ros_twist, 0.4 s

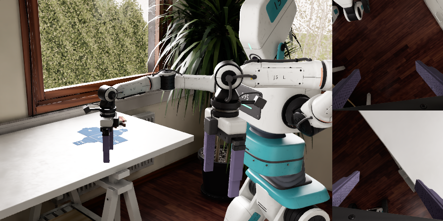R 593 -309 96, 0 0 -100, -27 -96 0, 128. L 425 380 291, 0 0 -100, 0 100 0, 128. Base. Camera 811 1107 695, -30 -91 -28, -95 31 2

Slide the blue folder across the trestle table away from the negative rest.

right_twist: {linear: {x: -0.001, y: -0.001, z: 0.000}, angular: {x: 0.00, y: 0.00, z: 0.00}}
right_gripper: {position: 0.128}
left_twist: {linear: {x: 0.002, y: -0.003, z: 0.001}, angular: {x: 0.00, y: 0.00, z: 0.00}}
left_gripper: {position: 0.128}
cmd_vel: {linear: {x: 0.255, y: -0.026}, angular: {z: -0.522}}
